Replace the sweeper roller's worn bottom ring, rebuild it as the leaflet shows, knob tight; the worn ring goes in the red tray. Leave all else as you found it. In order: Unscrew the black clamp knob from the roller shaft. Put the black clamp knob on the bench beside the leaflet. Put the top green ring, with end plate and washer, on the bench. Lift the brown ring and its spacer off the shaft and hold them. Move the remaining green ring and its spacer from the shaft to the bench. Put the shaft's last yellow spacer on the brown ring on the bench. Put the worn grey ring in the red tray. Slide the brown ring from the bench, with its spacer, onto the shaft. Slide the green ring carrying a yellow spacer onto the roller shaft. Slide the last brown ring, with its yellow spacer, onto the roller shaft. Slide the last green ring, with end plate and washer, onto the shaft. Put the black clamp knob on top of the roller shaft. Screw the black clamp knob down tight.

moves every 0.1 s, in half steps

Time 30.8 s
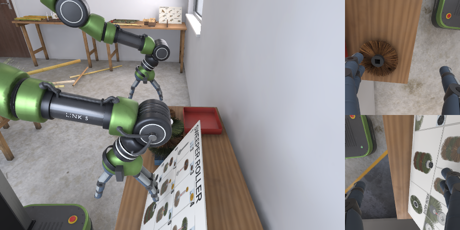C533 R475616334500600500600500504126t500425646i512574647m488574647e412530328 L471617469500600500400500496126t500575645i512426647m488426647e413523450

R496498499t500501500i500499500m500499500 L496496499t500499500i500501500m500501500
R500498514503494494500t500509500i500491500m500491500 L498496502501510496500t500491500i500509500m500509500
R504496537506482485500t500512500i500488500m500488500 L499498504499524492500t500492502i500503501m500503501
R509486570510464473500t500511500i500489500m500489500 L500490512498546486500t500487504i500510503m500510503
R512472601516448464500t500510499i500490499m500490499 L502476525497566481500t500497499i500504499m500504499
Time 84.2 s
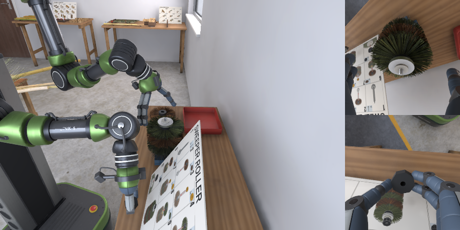C533 R475638341500600500484500599029t500476644i512524646m488522646e386576354 L492601407530593477561500579126t500585640i512416641m488416641e396584446

R498512498
hold
hold
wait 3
R500498502
hold
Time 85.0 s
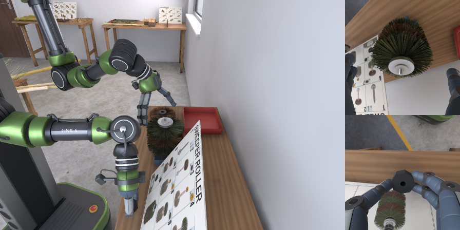C533 R475640341500600500488500599029t500476644i512524646m488522646e387576354 L492601407530593477561500579126t500585640i512416641m488416641e396584446

hold
hold
R498514500500500502500 L507508492
R500530500501500504500 L517520486
R500536500 L524534479
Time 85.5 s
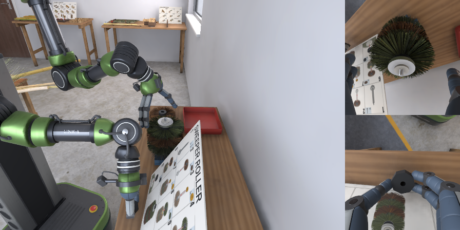C533 R475643341498600501487499599029t500476644i512524646m488522646e388575354 L494603405530593477561500579126t500585640i512416641m488416641e397583445

R500530500 L524542479
R498518500 L517542484
R496510501t500509498i500490497m500493498 L507536492t500494504i500505503m500505503
Rt500503499i500496499m500498499 L500522498t500486506i500513506m500513506
R498502500t500499500i500501500m500501500 L498510500t500485505
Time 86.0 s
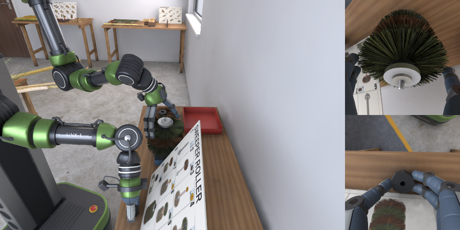C533 R475647341498600501488499599031t500475645i512524646m488522646e389574354 L497611403530593477561500579126t500577644i512423645m488423645e398583445

Rt500498500i500502500m500502500 Lt500487502i500511503m500511503
Rt500497500i500504500m500503500 L498502500t500493502i500501500m500500501
Rt500496500i500504500m500504500 Lt500487505i500506503m500505503
R498498498t500491500i500509500m500511500 Lt500480506i500512505m500512505
Lt500479506i500515506m500516505
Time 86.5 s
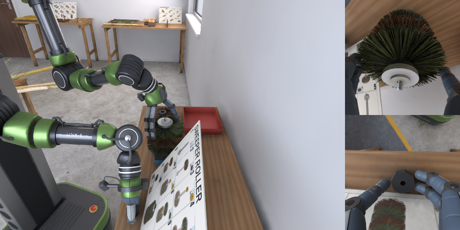C533 R475647341498600501488499599045t500468645i512531647m488530646e389574354 L497611403530593477561500579126t500573645i512423645m488424645e398583445

Li500516505
hold
Li500515505m500514505
Rt500499501
R498496500 L498498498
R498484500 L498484498
R498468502t500496500i500504500m500505501 L498466498
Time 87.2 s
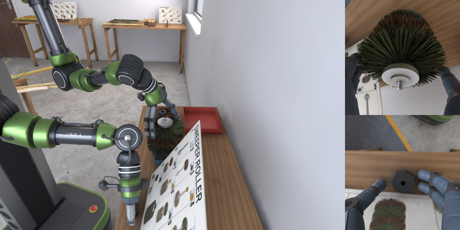C533 R475647341498600501488499599054t500464646i512535646m488534646e389574354 L497610403530593477561500579126t500573645i512424645m488424645e398583445

R500446510503492495500t500488500i500513500m500513501 L498434498
R501432524505484493500t500480500i500521500m500521500 L496410501
R505424550506474489500t500475500i500525500m500525500 L495404507
R509424572507466484500t500474500i500527500m500526500 L494412520500502500500
R511430592509462484500t500473495i500524496m500524496 L491442545
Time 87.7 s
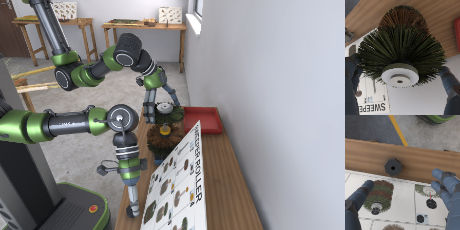C533 R477633349504600504474497597109t500437646i512562647m488563648e384577355 L496594404530593477561500579126t500573645i512424645m488424645e403582442

R515434599510462481500t500478493i500521493m500521493 L489470572500504500500
R516440605511462483500m500514494 L484508597
R517444607510462481500 L483534612500504500500
R517448609510462481500t500498499 L481558614500504500500
R519450608510462481500 L482572608500504500500
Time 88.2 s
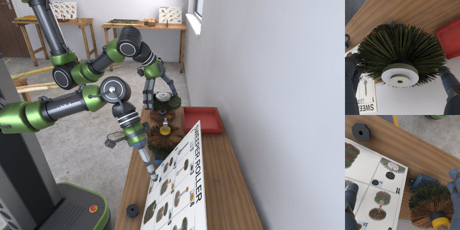C533 R481620372515598514447496585126t500415640i512583641m488583641e380578359 L494595424529593476564500577126t500573645i512424645m488424645e395584450

R525452607511462483500i500501500 L484586597500504500500
R530452604511462483500 L485598585
R538458590511466483500 L487610564502504500500
R542466573509470486500 L491620543
R541482547508478488500 L492622522502504498500i500516506
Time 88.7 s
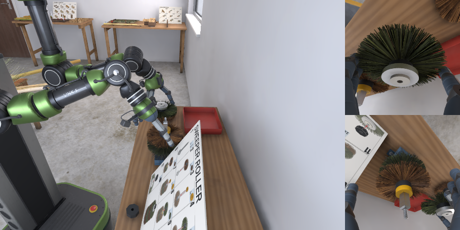C533 R489610393521594525426499567126t500415640i512584641m488584641e383576364 L491618441527593475566501575126t500572645i512424645m488424645e381585455

R532496526506484491500 L495618507500504498500
R519504510 L496598501
L498574498
L496548499
L496530499
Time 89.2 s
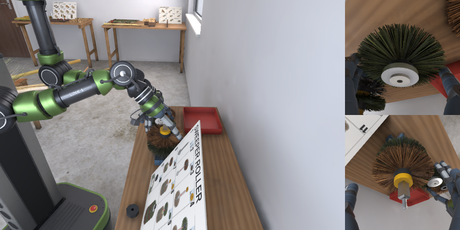C533 R493610397523593529421500562126t500415640i512584641m488584641e386575365 L491638442527593474568500574126t500572645i512423645m488424645e378585456

L496514499
R498498498500498500500 L498506498502502500500
hold
hold
hold
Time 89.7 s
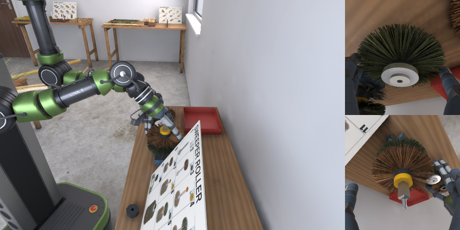C533 R493610397523593530421500561126t500415640i512584641m488584641e386575365 L491641442527593475568500573126t500572645i512423645m488424645e378585456

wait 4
R497500497
hold
hold
hold
R504508509 L500512502
R510520518 L503528503
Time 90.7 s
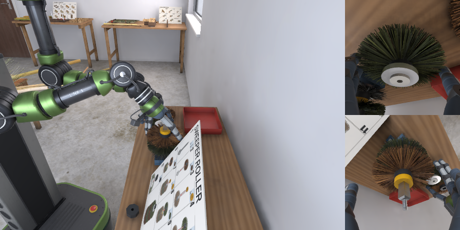C533 R493611397523593530421500561126t500415640i512584641m488584641e386575365 L491641442527593475568500573126t500572645i512423645m488424645e378585456

R516534525 L501536504
R518542525 L500532500
R512542518 L498520498
R506536509t500505503i500496503m500495503 L498510498t500486504i500513505m500511504
R500522502t500512506i500488506m500487506 Lt500495502i500504502m500504502
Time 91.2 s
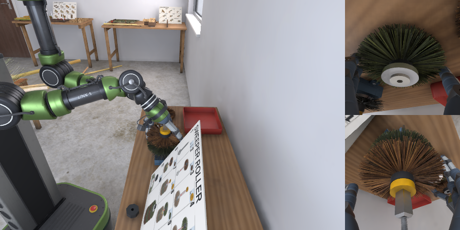C533 R497619402522593529421500561126t500416640i512583641m488583641e389573367 L492648443527593475568500573126t500572645i512423645m488424645e379585456

Rt500512505 L498500498t500501500i500499500m500499500
Rt500511503i500488503m500489503 Lt500502500i500498499m500498499
Rt500499500i500501500m500501500 Lt500503500i500497498m500497498
R498500498t500506503i500497502m500496502 Lt500503499i500496497m500496497
Rt500513506i500492504m500491504 Lt500510495i500493495m500493495
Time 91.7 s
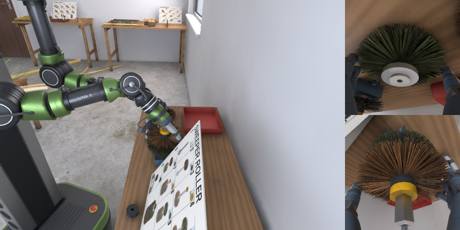C533 R497620402523593530421500561126t500423644i512576645m488576645e389573367 L492648443527593475568500573126t500577644i512419643m488419643e379585456

Rt500516506i500488504m500488504 Lt500508495i500496497m500496497
Rt500520507i500484506m500483506 Lt500506497i500499499m500499499
Lt500501499
hold
Rt500519506i500485505m500484505
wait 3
L500498500
hold
hold
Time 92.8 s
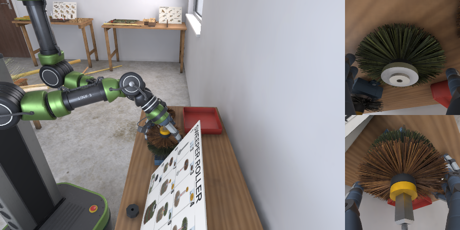C533 R497620402523593530421500561126t500424645i512575646m488575646e389573367 L492648443527593475568500573126t500584640i512416641m488417641e379585456

hold
R498486498
R498466498 L498496498
R498436498 L498484498
R498410498 L498466498t500501500m500499500
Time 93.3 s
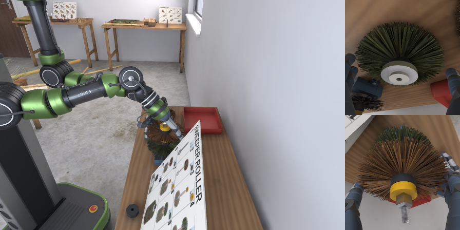C533 R497614402523593529421500561126t500424645i512575646m488575646e389573367 L492647443527593475568500573126t500584640i512416641m488417641e379585456

R496392499 L497440495500498500500
R496388499500502500500 L495420487500496500500
R492404491500506500500 L494404471500496500500
R488424480500510500500 L493398450500494500500
R476444454500520500500 L492404426500494500500
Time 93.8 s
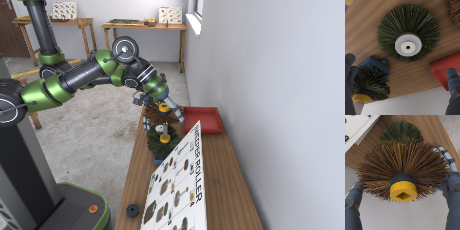C533 R496593400524593529423500564126t500424645i512575646m488575646e392571368 L491628437528593476566500575126t500585640i512416641m488416641e379585456

R462456426500528500500 L493416408500494500500
R449466403500536500500 L492436393500494500500
R442474390500540500500 L492454387
R440480384500542502500 L497474390498496500500
R440484384500542502500 L502494403498496500500
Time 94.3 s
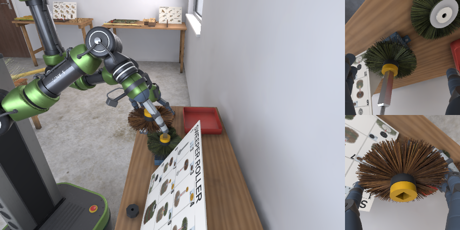C533 R485587378531593521444500583126t500424645i512575646m488575646e385576362 L490617414530593477563499578126t500585640i512416641m488416641e387585452

R440486382500542502500 L505510429
R440490382498542500500 L508516453
R442492382498542500500 L506512478500498500500
R442494382498544500500
R444494381498544502500
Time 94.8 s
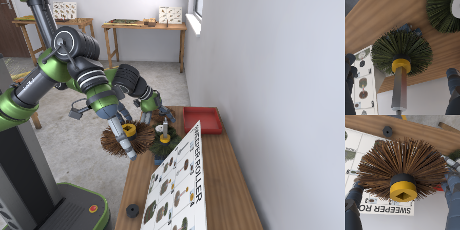C533 R473585352537592510473500596126t500424645i512575646m488575646e377580355 L492620407530593477561500579126t500585640i512416641m488416641e392584449

R447496387498540502500
R458496399498534500500
R466500417500528500500
R478500443500522500500
R484498465500514500500
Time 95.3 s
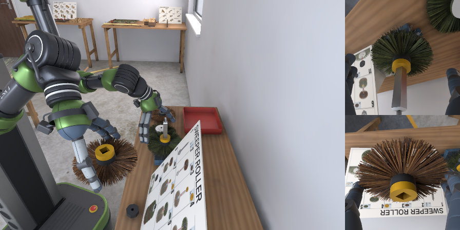C533 R465584333538593502496499600126t500424645i512575646m488575646e372581351 L492620406530593477561500579126t500585640i512416641m488416641e392584449

hold
R495498495498502500500
hold
Ri500487504
hold
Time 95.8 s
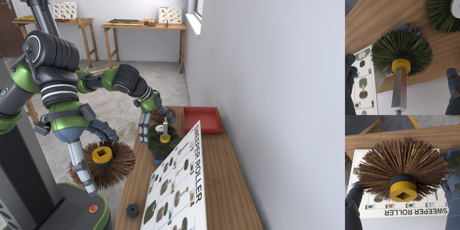C533 R465584331537593501498500600126t500424645i512575646m488575646e372581350 L492620407530593477561500579126t500585640i512416641m488416641e392584449

hold
hold
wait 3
L507508492
L517520486
L524534480
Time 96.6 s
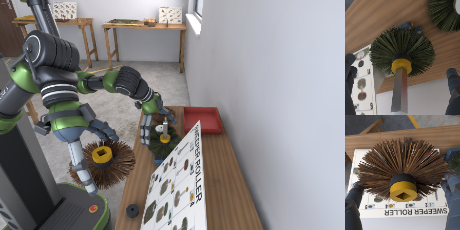C533 R465584331537593501498500600126t500424645i512575646m488575646e372581350 L494622405530593477561500579126t500585640i512416641m488416641e393584448

L524544480
L516544486
L507536492t500494504i500504503m500506504
L502520498t500486506i500512506m500514506
L498510500t500486505i500512505m500515505
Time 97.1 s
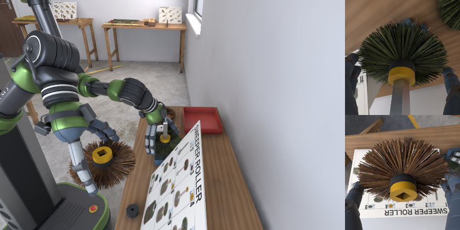C533 R465584331537593501498500600126t500424645i512575646m488575646e372581350 L497630403530593477561500579126t500577644i512423644m488424645e396584446

Lt500487502i500512503m500513502
Lt500495502i500499500m500500501
Lt500488505i500504502m500504502
Lt500481507i500509504m500510505
Lt500480506i500514505m500515505
R498498500
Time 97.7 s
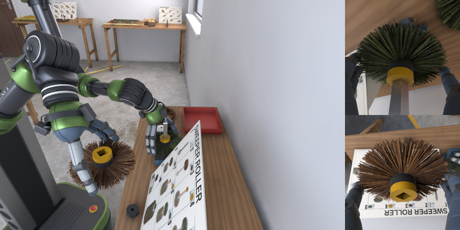C533 R465584331537593501498500600126t500424645i512575646m488575646e372581350 L497630403530593477561499579126t500573645i512423645m488424645e396584446

Li500514505m500515505
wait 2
L498484498
L498462498
L498426498
L498398498
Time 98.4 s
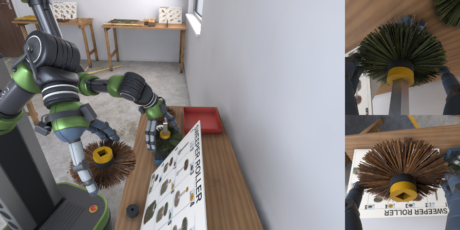C533 R465584331537593501498500600126t500424645i512575646m488575646e372581350 L497622403530593477561500579126t500573645i512424645m488424645e396584446

L498376498
L498366498
L500368500500502502500
L505380503
L524406509500504500500
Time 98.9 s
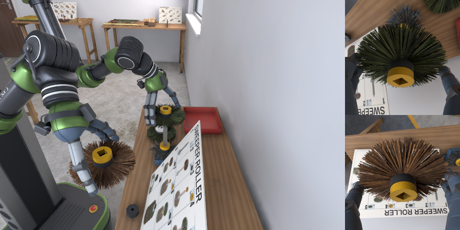C533 R465584331537593501498500600126t500424645i512575646m488575646e372581350 L498595403529593477562500579126t500573645i512423645m488424645e402582442

L547434519500506500500
L578474530500510500500
L603504541500512500500
L616536545500512500500
L616554545500512498500
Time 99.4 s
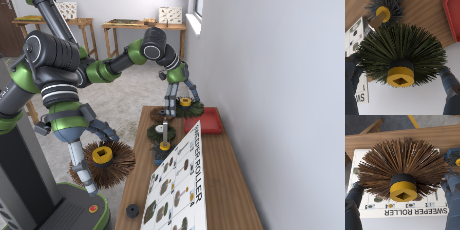C533 R465584331537593501498500600126t500424645i512575646m488575646e372581350 L517594410527593475568500573126t500573645i512423645m488424645e415577440

L607572541500512498500
L598586538500512498500
L585600533500512498500
L574610529500512498500
L556622523500512498500
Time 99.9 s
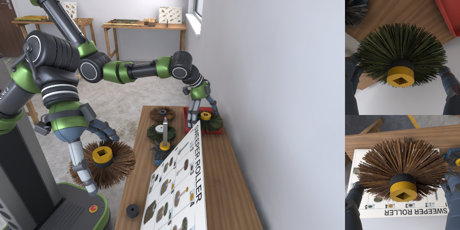C533 R465584331537593501498500600126t500424645i512575646m488575646e372581350 L538615417524593472574501567126t500573645i512423645m488424645e427572443

L540626516500512498500
L520622508500510498500
L507606505499510496500
L498580500
L494554499500506498500t500483505i500514505m500516505
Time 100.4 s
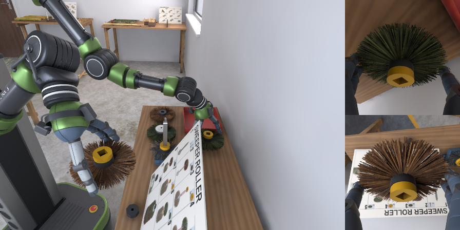C533 R465584331537593501498500600126t500424645i512575646m488575646e372581350 L542638419523593470579500561126t500573645i512423645m488424645e432569444

L494526499
L496510501
hold
hold
hold
L498514498500500498500
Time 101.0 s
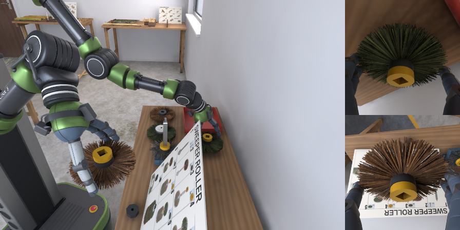C533 R465584331537593501498500600126t500424645i512575646m488575646e372581350 L542641419522593470580500560126t500573645i512423645m488424645e433568444

L500530498499500496500
L500538498
L500530500
L498518500
L498508500t500487504i500511504m500512504
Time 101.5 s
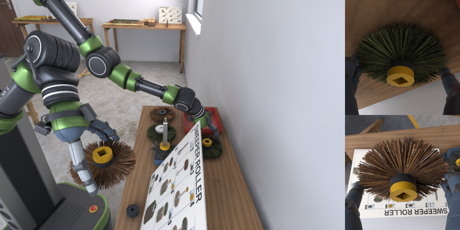C533 R465584331537593501498500600126t500424645i512575646m488575646e372581350 L542647419524592470580499560126t500573645i512423645m488424645e435567443

L496502501t500496502i500503502m500504502
L498500500t500501500i500499500m500499500
Lt500502500i500498499m500498499
Lt500503500i500497498m500497498
Lt500503499i500496497m500496497
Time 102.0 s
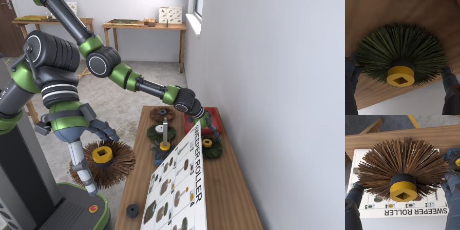C533 R465584331537593501498500600126t500424645i512575646m488575646e372581350 L542648419524592470580499560126t500577645i512420644m488421644e435567443

Lt500508495i500493495m500493495
Li500496497m500496497
Lt500505497i500499500m500498500
Li500501501m500500501
L496498501
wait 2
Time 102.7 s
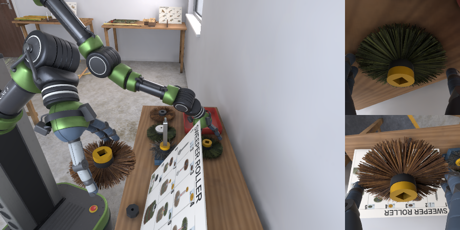C533 R465584331537593501498500600126t500424645i512575646m488575646e372581350 L542648419524592470580499560126t500584640i512417641m488417642e435567443

L496496501
hold
hold
hold
L498482500t500489505i500509505m500510505
L496462501t500486505i500512505m500514505
